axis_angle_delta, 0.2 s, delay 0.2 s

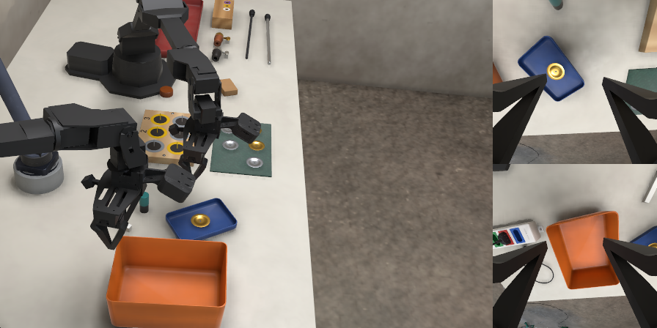R 282 -257 177, -1 -6 -100, -4 100 -6, 66. L 344 13 112, -2 0 -100, -4 100 0, 66. Camera 553 -926 913, -9 77 -63, 98 19 10

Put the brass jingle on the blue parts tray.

done
